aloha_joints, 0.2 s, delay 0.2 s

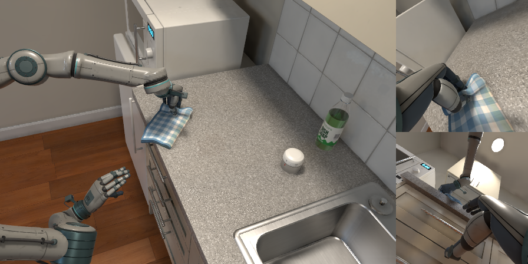R joints 60 15 49 86 -108 143 -105, 504 -9 27, 97 5 -23, 23 1 97, 93, tips 15 -10 122, 21 103 119, 4 105 122, -12 105 119, -28 102 98. L joints 102 -4 40 33 83 72 -117, 765 96 170, 7 -5 -100, -74 -67 -2, 4, tips 15 -33 122, 22 -53 120, 5 -51 123, -12 -48 120, -28 -50 106. Torso joints 783. Camera 319 -686 944, 41 58 -70, 85 -52 7
[1.783, -0.073, 0.693, 0.575, 1.444, 1.259, -2.040, 0.04, 0.015, -0.033, 0.122, 0.022, -0.053, 0.120, 0.005, -0.051, 0.123, -0.012, -0.048, 0.120, -0.028, -0.050, 0.106, 1.041, 0.265, 0.850, 1.501, -1.889, 2.497, -1.835, 1.00, 0.015, -0.010, 0.122, 0.021, 0.103, 0.119, 0.004, 0.105, 0.122, -0.012, 0.105, 0.119, -0.028, 0.102, 0.098, 0.783]

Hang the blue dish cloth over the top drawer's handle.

[1.812, -0.057, 0.689, 0.633, 1.433, 1.244, -2.008, 0.00, 0.021, -0.075, 0.098, 0.019, -0.030, 0.109, 0.005, -0.036, 0.116, -0.012, -0.048, 0.119, -0.028, -0.050, 0.106, 1.042, 0.264, 0.850, 1.501, -1.888, 2.497, -1.835, 1.00, 0.015, -0.010, 0.122, 0.021, 0.103, 0.119, 0.004, 0.105, 0.122, -0.013, 0.105, 0.119, -0.028, 0.101, 0.098, 0.783]
